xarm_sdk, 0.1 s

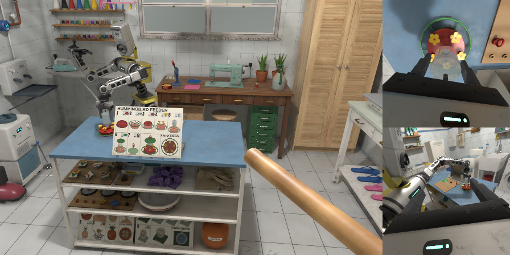R 367 -153 446, -22 97 -7, 97 23 6, 110. L 437 492 116, 0 0 -100, -57 82 0, 70. Base. Camera 952 2350 880, -50 -76 -42, -84 55 0
right.set_servo_cartesian([367.2, -153.2, 446.2, 137.9, -84.7, 145.1])
right.set_gripper_position(850)
left.set_servo_cartesian([437.3, 492.2, 116.2, -179.9, -0.1, -145.5])
left.set_gripper_position(544)
base.move(0.0, 0.0, 0.0)

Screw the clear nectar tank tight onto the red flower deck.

right.set_servo_cartesian([367.2, -153.4, 445.9, 137.9, -84.7, 145.1])
left.set_servo_cartesian([437.7, 492.1, 116.1, -179.8, -0.3, -120.0])
